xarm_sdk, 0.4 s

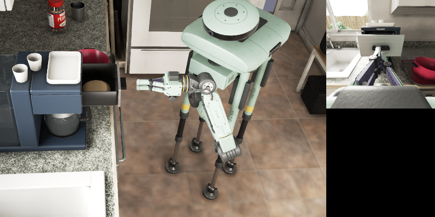R 689 -29 244, 70 -71 0, -71 -70 0, 0. Camera 1635 681 1261, -61 -39 -69, -61 79 10
arm.set_servo_cartesian([688.7, -29.5, 244.3, -142.2, -89.7, -83.1])
arm.set_gripper_position(0)

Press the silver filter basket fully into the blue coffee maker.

arm.set_servo_cartesian([717.6, -60.9, 245.0, -40.4, -89.7, -185.4])
